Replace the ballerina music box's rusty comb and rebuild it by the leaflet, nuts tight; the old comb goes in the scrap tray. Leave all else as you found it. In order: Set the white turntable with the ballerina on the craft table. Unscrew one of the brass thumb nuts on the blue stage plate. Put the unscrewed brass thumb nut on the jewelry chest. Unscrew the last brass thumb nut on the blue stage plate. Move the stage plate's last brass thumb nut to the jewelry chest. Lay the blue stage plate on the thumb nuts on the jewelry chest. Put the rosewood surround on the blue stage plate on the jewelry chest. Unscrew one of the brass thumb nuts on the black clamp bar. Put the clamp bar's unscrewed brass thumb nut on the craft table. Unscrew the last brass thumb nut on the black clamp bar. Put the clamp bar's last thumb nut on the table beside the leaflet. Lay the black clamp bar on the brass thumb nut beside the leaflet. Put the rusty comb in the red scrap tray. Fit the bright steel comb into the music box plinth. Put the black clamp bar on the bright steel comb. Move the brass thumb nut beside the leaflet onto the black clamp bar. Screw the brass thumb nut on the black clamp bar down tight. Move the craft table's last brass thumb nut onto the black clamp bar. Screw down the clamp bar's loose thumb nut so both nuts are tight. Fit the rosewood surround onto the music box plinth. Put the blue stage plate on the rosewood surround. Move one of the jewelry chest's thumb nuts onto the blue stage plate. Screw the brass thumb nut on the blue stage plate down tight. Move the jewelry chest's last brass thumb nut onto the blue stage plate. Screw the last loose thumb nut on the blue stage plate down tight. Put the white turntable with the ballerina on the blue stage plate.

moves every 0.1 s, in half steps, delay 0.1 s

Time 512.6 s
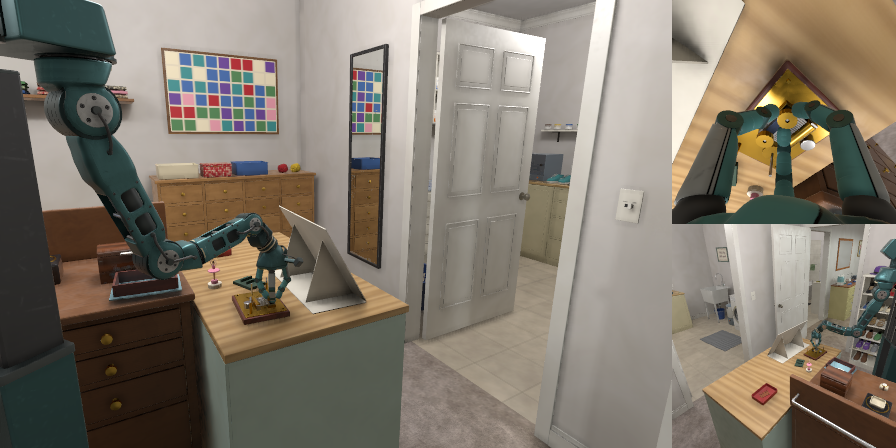C513 R458622532500600500419500441022t500485653i517510653m480512653e402572470

Rt500501500i499499500
Rt500504498i494496498m505497498
Rt500506497i491495496m508495497
Rt500505497i493496497m506496498
Rt500505497i493496496m507496497
Rt500506497i492495496m508495497
Rt500507497i491495496m509495496
hold
R500498500500506500500m508495496
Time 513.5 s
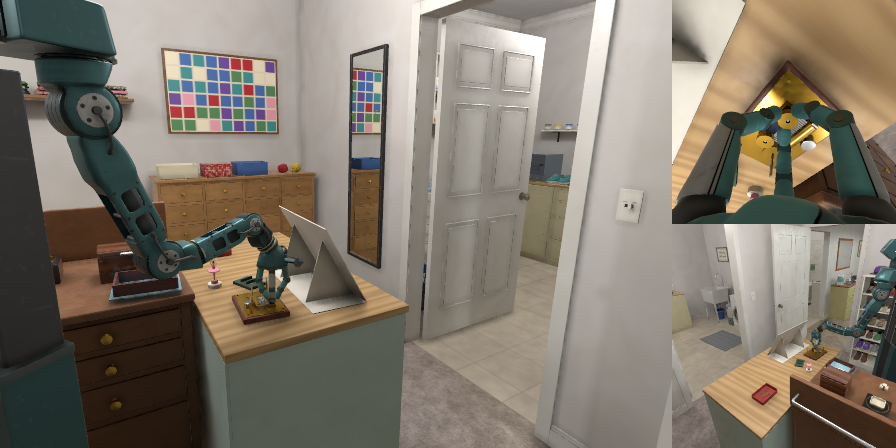C513 R458622532500600500419500441018t500488652i516510652m481511652e402572470

R500498500500532500500m508495496
R498498501500560500500
R498500501500576500500i490494495m509494496
R496500501500576500500t500506496i488493493m510494495
R494498502500558500500t500507496i487492493m511493495
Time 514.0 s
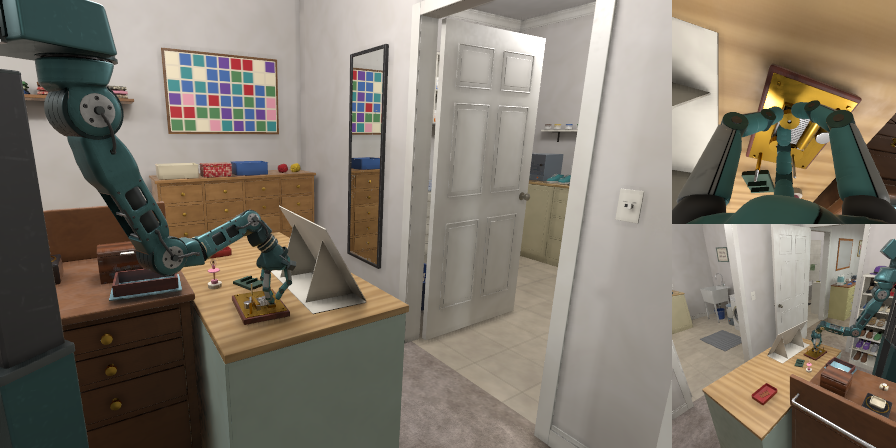C513 R458622532500600501402500482017t500490652i517510653m482510651e403571474

R498500501500486500500i486491492m511493494
R498500504500464500500
Ri486491492
Rt500506497i486492493
hold
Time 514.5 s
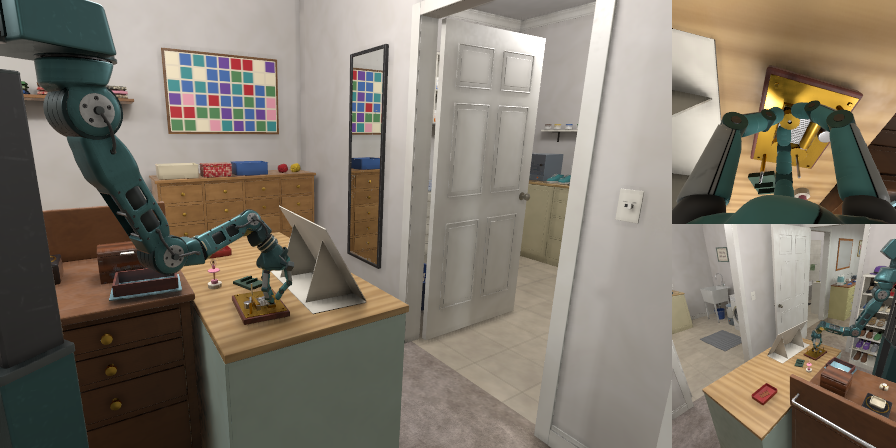C513 R459622532500600500402500482016t500491651i517510652m482510651e403571475

Rt500504498i490494495m508495496
Rt500501499i497498499m502499499
Rt500499500i501500500m499500500
Rt500499500m499501500
Rt500498500i501501500m498501500
Rt500498500i501501500m498501500
Rt500491500i505503499m494503500
Rt500488500i506503499
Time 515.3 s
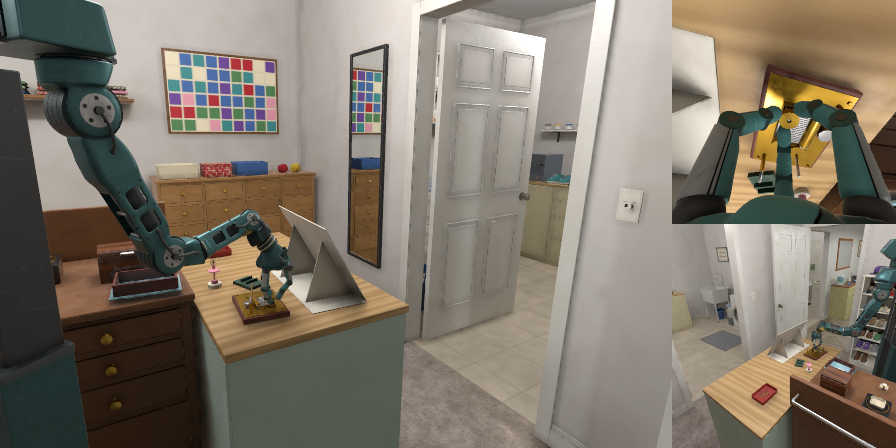C513 R458622532500600500402500482022t500487651i520511653m480512651e403571475

Rt500489501m496502501
Ri501501500m496502502
R500500500i498499501m496502502
Rm495503502
hold
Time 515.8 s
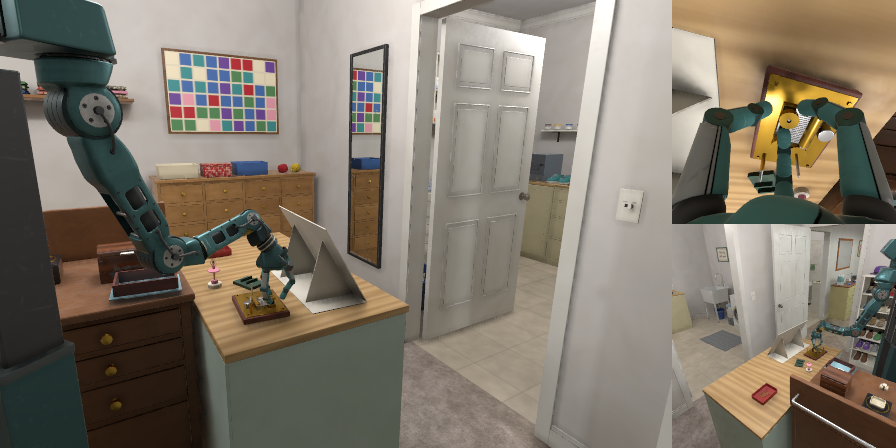C513 R458622532500600501402500482035t500475652i523514652m477513652e403571474

hold
R498500501m495503501
R490500500
R483498498m494503501
R486500499m494504502
hold
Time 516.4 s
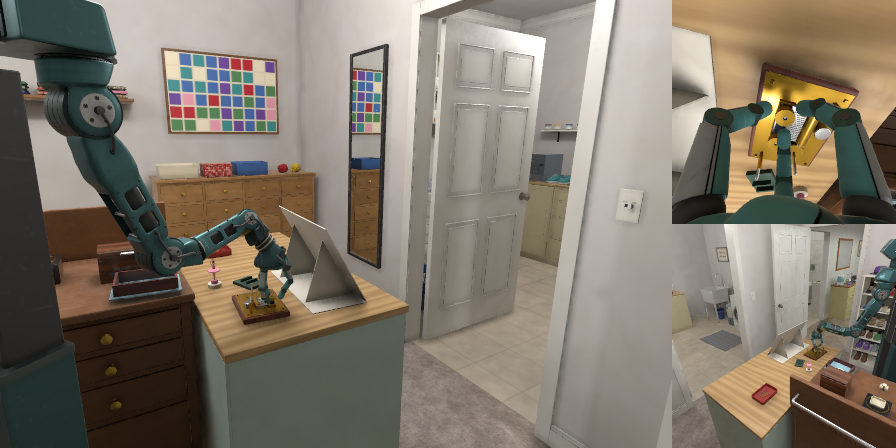C513 R456622531500600501402500482036t500475652i522513653m476514652e402571474

Rm495503502
hold
Rt500502500i497498499m500500501
Rt500504500i495497500m504498500
Rt500505500m505497500
Rt500505500i496498500m506497499
Rt500499500i495497500m505497500
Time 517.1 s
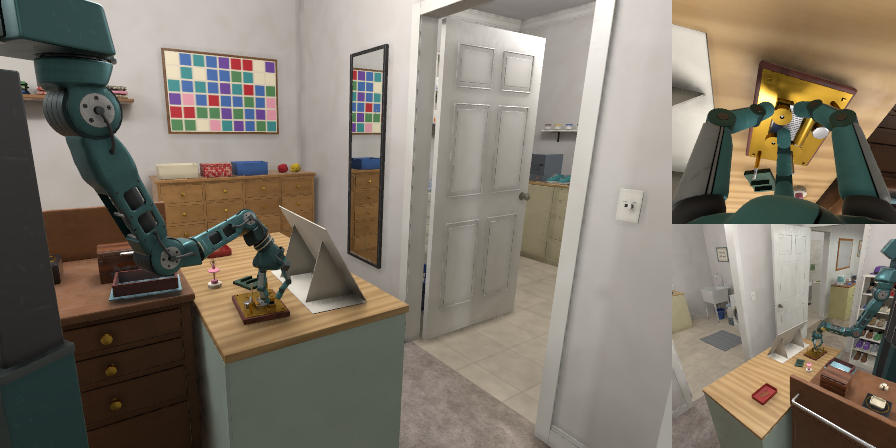C513 R456622531500600501402500482030t500478652i519511653m477513653e402571473

Rt500499500i495497500m505497500
Ri499500500m505497500
Rm505497500
Rm505497500
Rm505497500
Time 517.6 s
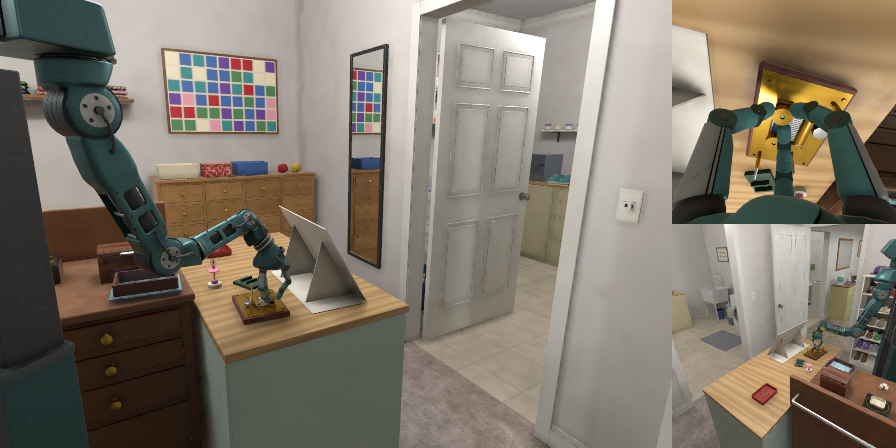C513 R456622531500600501402500482022t500478653i516509653m484509653e402571474

Rt500503499i495497498m504498498
Rt500506497i490494495m507496495
Rt500507497i489494495m508495494
Rt500507497i489494495m510494494
Rm509495495
Rt500508497i489494494m510494494
Rt500509497i488493494m512493494
R500498500500502500500t500507497i490495495m509495495
R500498500500510500500i490494495
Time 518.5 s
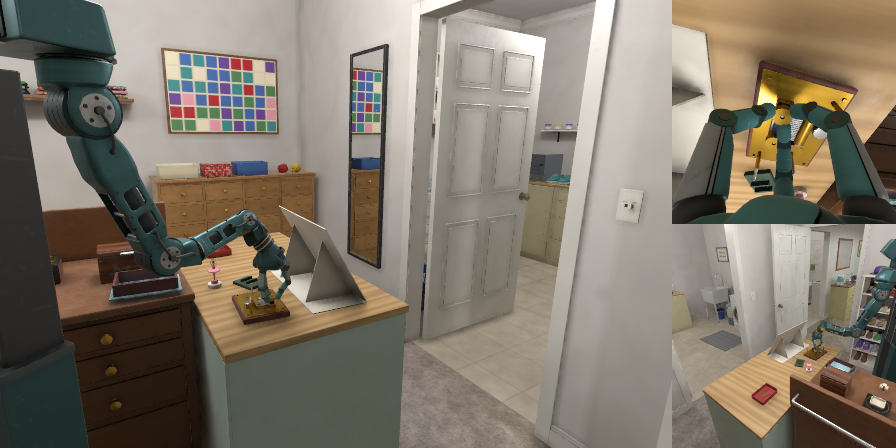C513 R456622531500600500402500482018t500480652i515508652m486508652e402571474

R501498502500518500500i490495495
R500498500500522500500i490495495
R500498500500524500500
R502498499500532500500t500509497i488494494m511493495
R502498499500542500500t500510496i487493493m512493494
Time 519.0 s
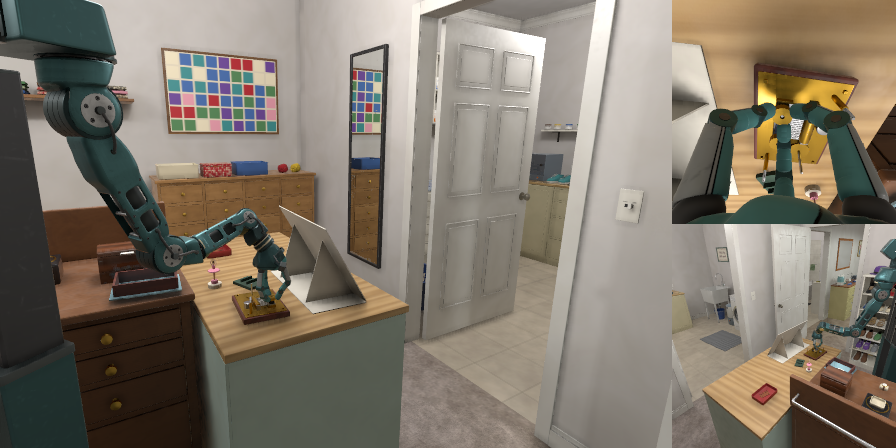C513 R456622531500600500400500497018t500480652i514508652m486508652e402571476

R502498499498546501500i486493493m513492493
R502500499498546501500i487493493
R502500499500546500500t500511495i487493493
R502498499500544500500
R502500499500486500500i487493493m512492493
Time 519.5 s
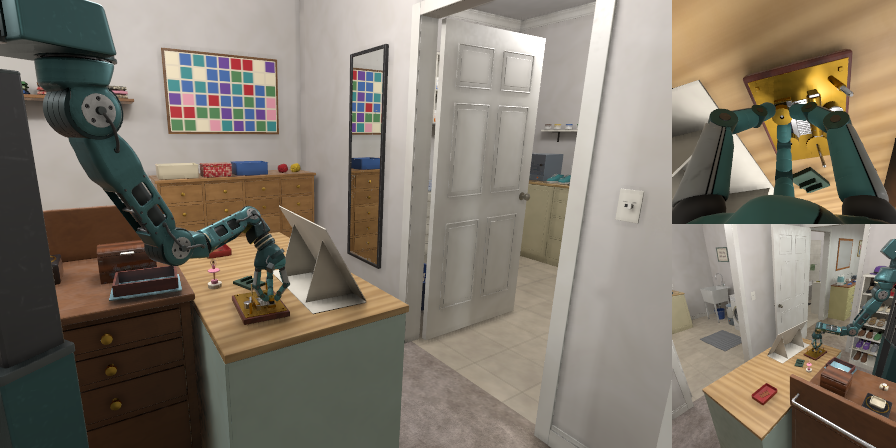C513 R456622532500600501407500536018t500480652i514508652m486508652e405568481

hold
hold
hold
R500500500i487494493m512492493
Rt500506497i492496496m507495496
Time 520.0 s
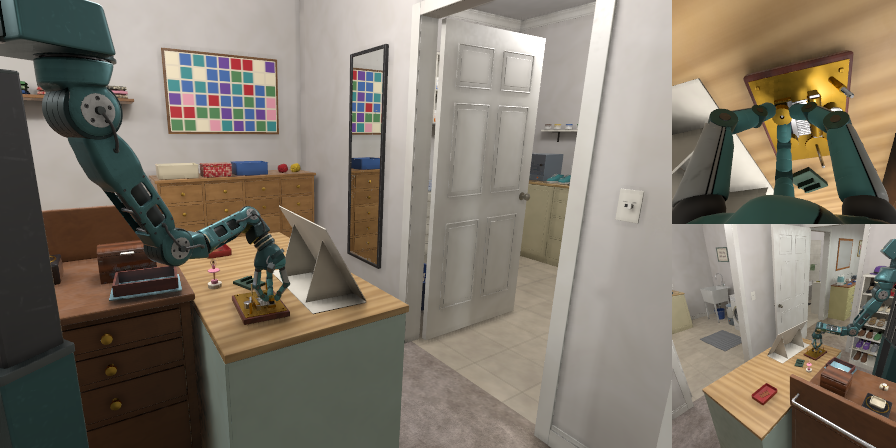C513 R456622532500600501405500531018t500480652i514508652m486508652e404568481

Rt500501500i498499500m501499500
Rt500499500i501500500m499500500
Rt500499500i501501500m499501500
Rt500498499i502501499m498501499
Rt500498500i502501500
Rt500495500i507504500m493504500
Rt500497500i506503500m494503500
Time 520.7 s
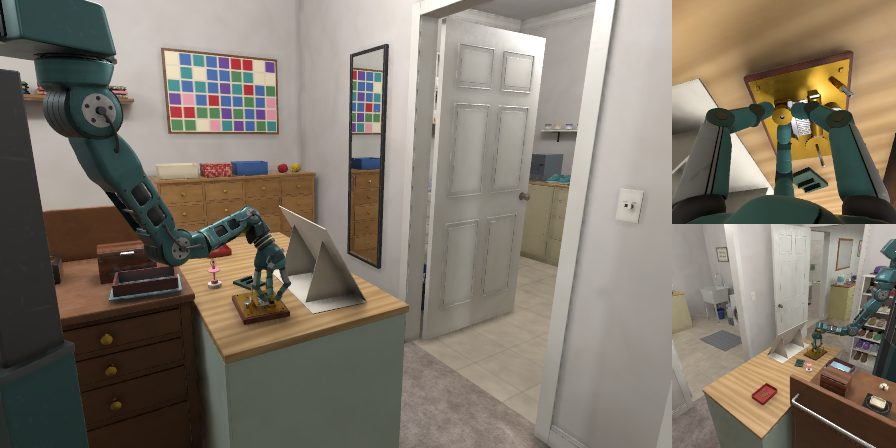C513 R456622532500600501405500531024t500477652i516509652m484509652e404568481

Rt500499500
hold
R500500500m497502501
Rm496502501
hold
Rm496502501
Rm496502502
R498494501
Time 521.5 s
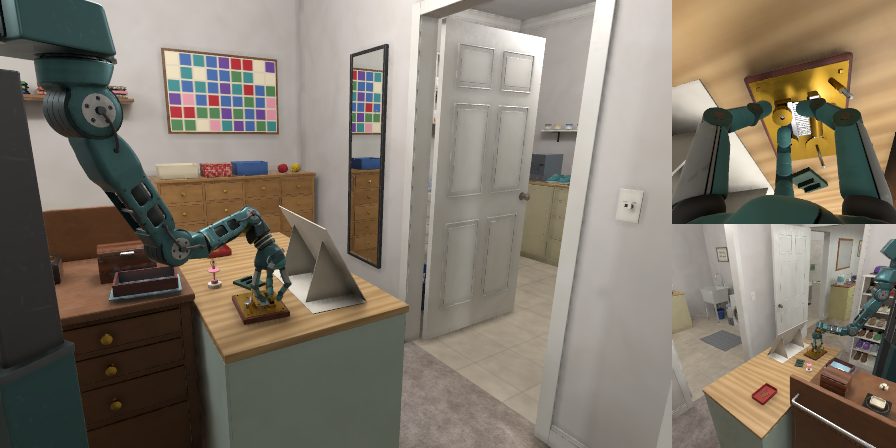C513 R456622531500600501405500531033t500475652i522513652m479512652e404568480

R498480501m496502502
R498468504500496500500m497502501
R498466510500484500500m500500499
R494474515498472501500m502499499
R492486519500466500500
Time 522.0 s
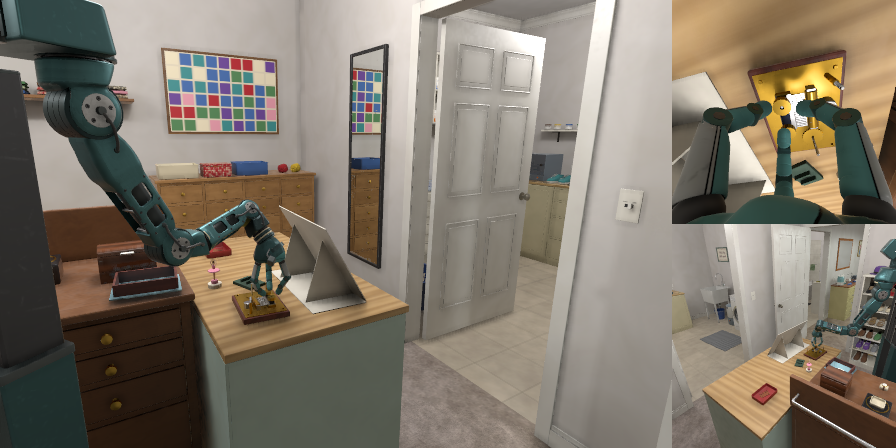C513 R455616532500600501403500526036t500475652i522513652m476514653e404568481

R492494519500464500500
R492500519500464500500
R492500519500466500500
R491500518500466500500
R491502518500466500500
